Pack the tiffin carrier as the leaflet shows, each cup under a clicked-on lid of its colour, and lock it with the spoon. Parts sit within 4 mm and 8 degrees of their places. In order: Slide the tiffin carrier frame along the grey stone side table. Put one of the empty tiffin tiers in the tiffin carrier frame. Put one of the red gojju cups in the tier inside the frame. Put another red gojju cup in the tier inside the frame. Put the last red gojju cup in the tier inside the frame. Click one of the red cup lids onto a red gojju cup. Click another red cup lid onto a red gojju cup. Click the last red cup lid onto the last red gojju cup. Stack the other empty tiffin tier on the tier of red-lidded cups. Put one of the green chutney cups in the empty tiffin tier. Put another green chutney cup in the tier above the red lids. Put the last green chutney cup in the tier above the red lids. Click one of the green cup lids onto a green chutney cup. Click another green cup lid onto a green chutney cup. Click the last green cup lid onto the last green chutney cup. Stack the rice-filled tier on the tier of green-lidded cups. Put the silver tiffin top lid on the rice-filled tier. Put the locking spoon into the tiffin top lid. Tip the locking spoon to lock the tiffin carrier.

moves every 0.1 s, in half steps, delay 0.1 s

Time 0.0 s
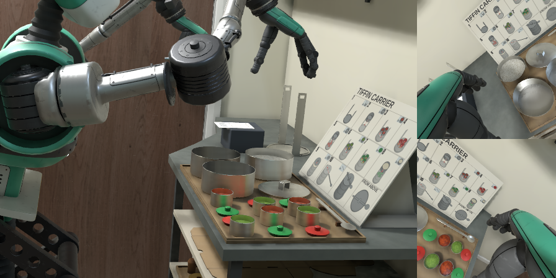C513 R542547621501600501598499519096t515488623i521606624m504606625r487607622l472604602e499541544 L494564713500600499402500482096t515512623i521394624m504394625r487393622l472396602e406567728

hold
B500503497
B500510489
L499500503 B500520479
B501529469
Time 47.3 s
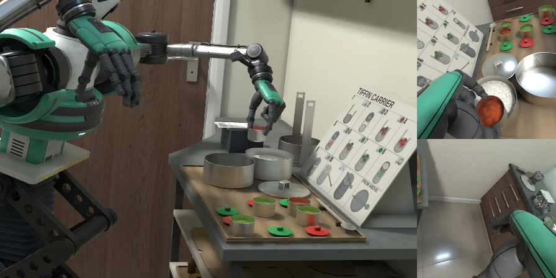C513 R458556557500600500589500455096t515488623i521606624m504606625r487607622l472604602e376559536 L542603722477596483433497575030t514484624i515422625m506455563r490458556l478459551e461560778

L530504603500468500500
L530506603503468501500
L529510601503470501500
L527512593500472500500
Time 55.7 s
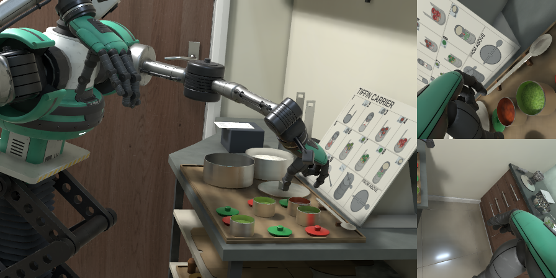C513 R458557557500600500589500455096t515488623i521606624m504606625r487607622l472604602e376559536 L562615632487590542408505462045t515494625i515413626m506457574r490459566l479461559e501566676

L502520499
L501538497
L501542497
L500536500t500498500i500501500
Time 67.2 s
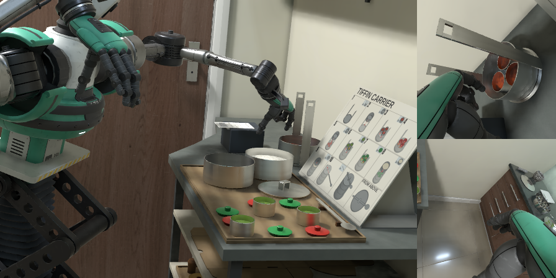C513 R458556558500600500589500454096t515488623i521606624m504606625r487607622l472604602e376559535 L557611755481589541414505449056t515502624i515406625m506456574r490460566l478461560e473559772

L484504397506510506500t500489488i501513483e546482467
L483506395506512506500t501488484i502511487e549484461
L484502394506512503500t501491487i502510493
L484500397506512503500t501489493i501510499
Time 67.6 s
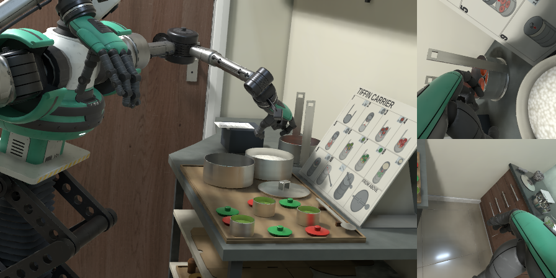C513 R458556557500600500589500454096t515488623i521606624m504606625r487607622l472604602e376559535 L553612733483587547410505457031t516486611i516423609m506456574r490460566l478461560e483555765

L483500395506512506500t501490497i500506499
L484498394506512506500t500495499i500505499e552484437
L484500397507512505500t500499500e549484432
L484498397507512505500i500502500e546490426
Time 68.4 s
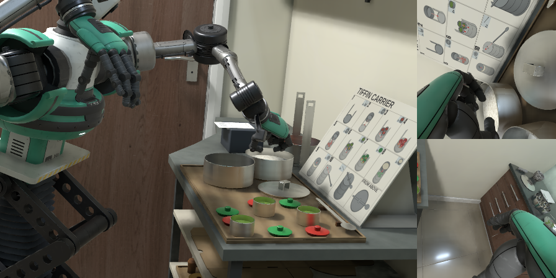C513 R458557557500600500589500454096t515488623i521606624m504606625r487607622l472604602e376559535 L546612688487580558403503475015t517475607i517433608m506456574r490460566l478461560e504549735

L483504395505512504500i500501500e514470394
L484512397505512504500t501496499i501504499m500500498r500500498l501499498e510492398
R500500500 L484526401507512505500t501500500i500501500m500500501r500500501l501500500
L486534405505512504500t501500500i500499500m500500501r500500501
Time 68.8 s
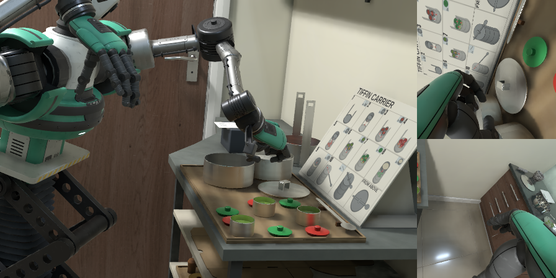C513 R458557557500600500589500454096t515488623i521606624m504606625r487607622l472604602e376559535 L542614665490577564401501484011t517472606i518435607m506456573r490460565l479461559e507543712

L485540417505512504500t500501501l500500501
L486542430504510503500
L491536448503508501500
L494528464e492516461
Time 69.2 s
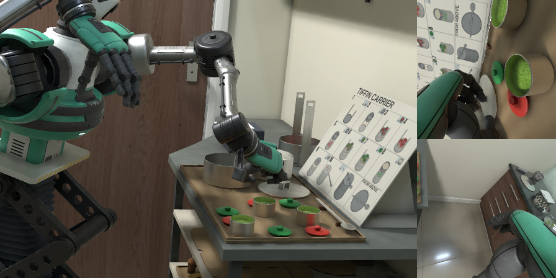C513 R458556557500600500589500454096t515488623i521606624m504606625r487607622l472604602e376559535 L539622648493574567400498491013t518473607i518434607m506457574r490460566l479461560e507551694

L497516483500502500500
hold
hold
hold
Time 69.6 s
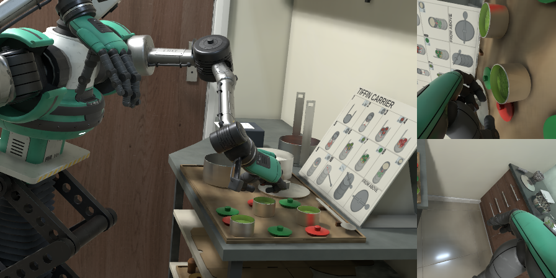C513 R458556557500600500589500455096t515488623i521606624m504606625r487607622l472604602e376559535 L539625645494573568400498493013t518473607i518433607m506456574r490460566l479461560e506553688

L500498500
hold
L500498500
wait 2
L499510503
L499522503
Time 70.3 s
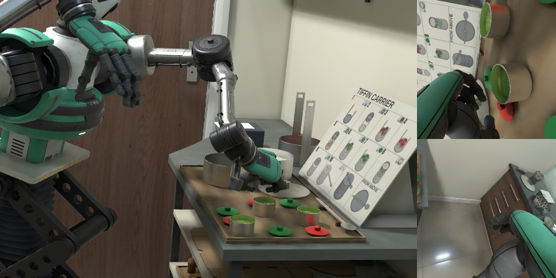C513 R458556557500600500589500454096t515488623i521606624m504606625r487607622l472604602e376559535 L539625645494573568400498493013t518473607i518433607m506456574r490460566l479461560e506553688

L501526502
L500522500t500497500i500502501
L500518500t500491500i501508501
L500512500t500496500i500501500
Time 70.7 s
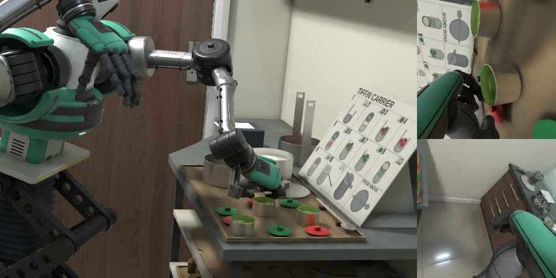C513 R458556557500600500589500454096t515488623i521606624m504606625r487607622l472604602e376559535 L539630645494573568400498493013t518473607i518434608m506457574r490460566l479461560e506556688

L500506500t500497498i500503498m500500499r500500499l500500499
Lt500504499i500505499m499500500r500499500l500501500
Li500504501
Li500504501m500500501r500500501
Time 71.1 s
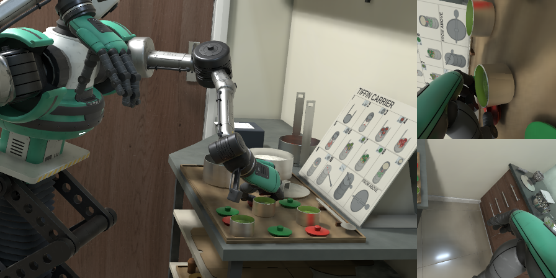C513 R458556557500600500589500455096t515488623i521606624m504606625r487607622l472604602e376559535 L539631645494573568400499493006t517468606i518438607m506457574r490460566l479461559e506557687

Lt500499500i500500501l500499500
Lt500495499i500502499m501500499r500500499l500499499
Lt501493498i501505497m500500497r500500497l501500497
Lt501493498i501506497l501499497
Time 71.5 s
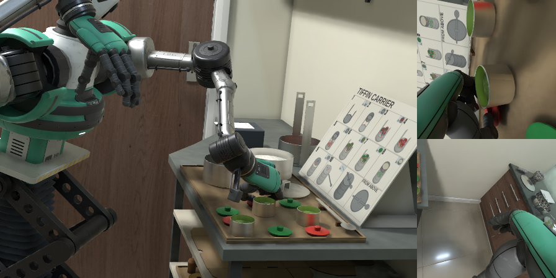C513 R458556557500600500589500455096t515488623i521606624m504606625r487607622l472604602e376559535 L539631645494573568400499493005t517469606i518441607m506457574r490460566l478461559e506557687

L501496502t501494498i501506498m500500497r500500497
L500474504501502502500t501494498m500500497r500500497l501499497
L501450511500504500500m500500497r500500497
L504436532500512500500t500498499i501503499m500500497r500500497l500500498e506448547
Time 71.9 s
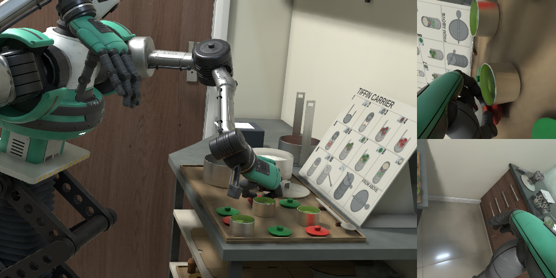C513 R459557557500600500589500454096t515488623i521606624m504606625r487607622l472604602e376559535 L539628646494573568400498494002t518466606i519443607m506457569r490460562l479460555e506556688

L510434559500522500500m500500497r500500497l500500498e506438581
L514438582500528500500i500503499r500499498l500499498e501436605
L516446594500532500500m500499498l500499499
L516460603500536500500m500499499r499498499
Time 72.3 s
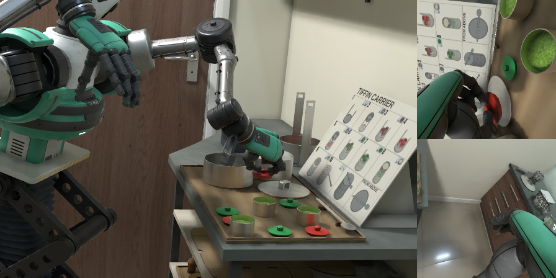C513 R458556557500600501589500455096t515488623i521606624m504606625r487607622l472604602e376559535 L542614659507573568401499511002t518466606i518442608m506457566r490459559l479459553e507543704

L517474608500536500500
L518484609500536500500i501504498
L518488609501538502500e439536662
L519490611501538502500t499497499i501505497m500500499r500500499l500500499e419570667
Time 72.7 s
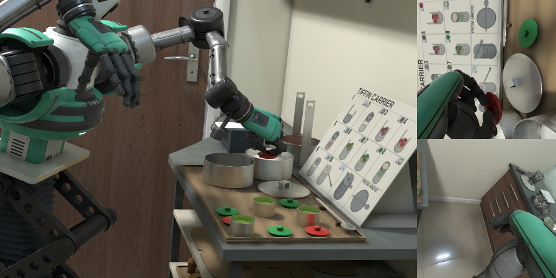C513 R458556557500600501589500455096t515488623i521606624m504606625r487607622l472604602e376559535 L547609682525574563408498538002t518466606i518442608m506456565r490458558l478459553e501538736

L519490616500536500500t500496498m500499498r500499498e393578656
L519490616499536498500i501506497e370580632
L519490616501536497500t500495497i501507496l500499499
L517490617502536499500m500500499
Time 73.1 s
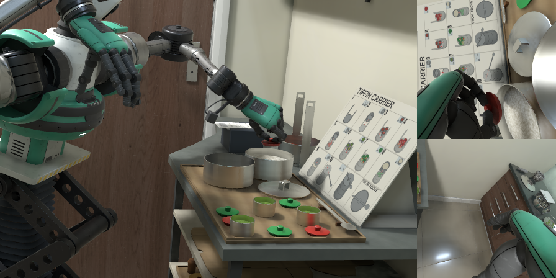C513 R458556557500600501589500455096t515488623i521606624m504606625r487607622l472604602e377559535 L551607706541574553422499563002t518466606i518442608m506455564r490457557l478459552e479554768

L519492616501538502500t500494497i502508496
L520494615501538502500t500494498
L520498615500538500500
L519506613499540498500
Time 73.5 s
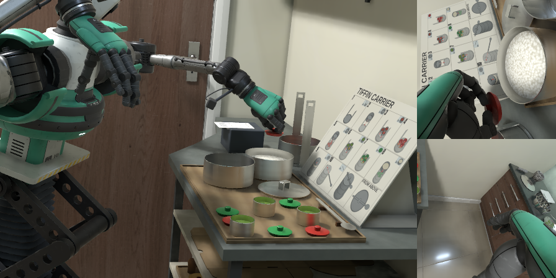C513 R458556557500600501589500455096t515488623i521606624m504606625r487607622l472604602e376559535 L556605730554574540443498582002t518466606i519443608m506455563r490457556l478458551e452568780

L519514613499538498500
L518522602499534498500e486514499
L517528587499530498500e501516497
L514528566500524500500e514512497
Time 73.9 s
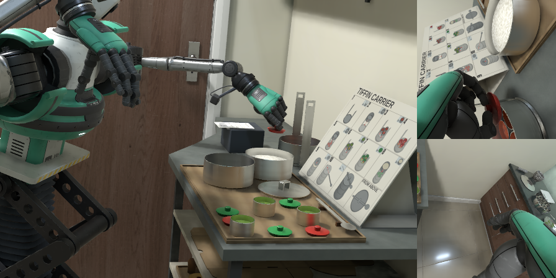C513 R458556557500600500589500455096t515488623i521606624m504606625r487607622l472604602e376559535 L561609752563574524465499594002t517466606i520443608m506455563r490457556l478458551e442571781

L509522545502518499500t501495497i500507496e511502499
L505512520t501497499i500505498e509498500
Lt501498499i500504498m500500501r500500501l501501501e504500500
L500498500m500501502r500501501
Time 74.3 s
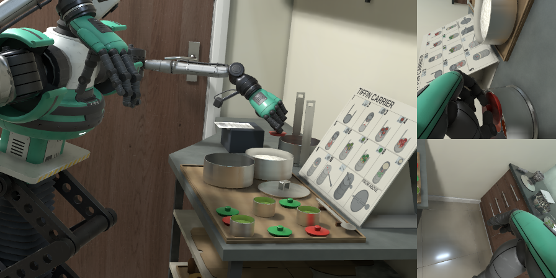C513 R458556557500600500589500455096t515488623i521606624m504606625r487607622l472604602e376559535 L562613760566573517475499597003t518466606i519443608m506455563r490457556l478458551e444573781

Lr500501502
L504498500m500500502l500500501
L523500501505500502500
L544500505509502504500
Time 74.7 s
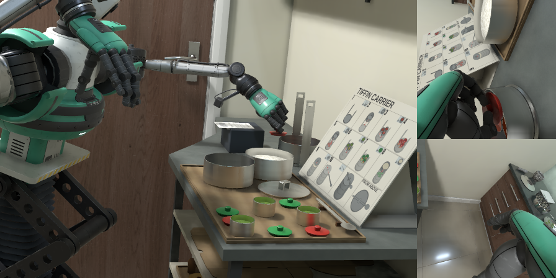C513 R458556557500600500589500454096t515488623i521606624m504606625r487607622l472604602e376559535 L563613761566573518475498597002t518467607i518443608m506456565r490458558l478459553e444573781

L554498506508500502500
L556498506507500501500
L553500505t500496498i501505497
L552500503t500495498i501506497m500500499r500499499l501500499
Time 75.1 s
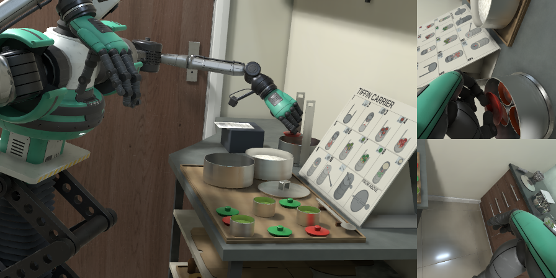C513 R458556557500600500589500455096t515488623i521606624m504606625r487607622l472604602e376559535 L575613762564573522476492597003t518467607i518443608m506455565r490458558l478459553e456566780

L551498506i501507496m500500498r500499498
L550500507t500494497
L543510503t500496498i501505497l500499499
L533520502t500497499i501504498
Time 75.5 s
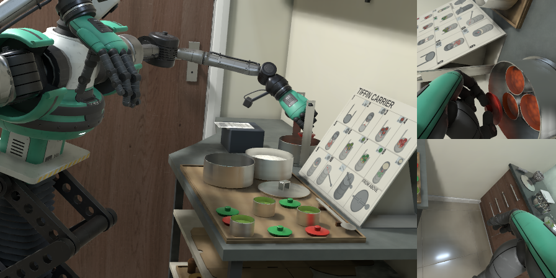C513 R458556557500600500589500455096t515488623i521606624m504606625r487607622l472604602e376559535 L586613763564573522476492597002t518467607i518443608m506455564r490457557l479459552e468560775

L517528502m500500501r500501501l500500501e526504485
L507530501e510512492
L501520502m500500502
Lr500500501l501501501
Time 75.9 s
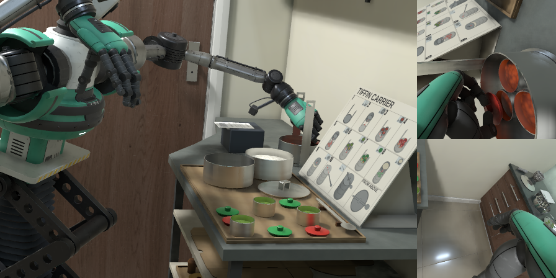C513 R458556557500600500589500455096t515488623i521606624m504606625r487607622l472604602e376559535 L589619763564573522476492597003t518467607i519443608m506455564r490458558l478459552e474560772

hold
hold
L499508498502500499500
L497518499
L497522499503500501500
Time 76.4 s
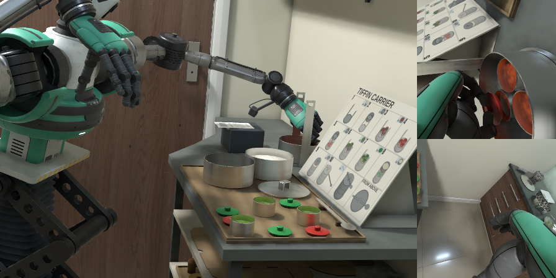C513 R458556557500600500589500454096t515488623i521606624m504606625r487607622l472604602e376559535 L589620763565573522476492597003t518467607i519443608m506455566r490458559l479459553e474560772

L500520500
L503520501
L504526503
L506534503t501496498i501504498r500500499
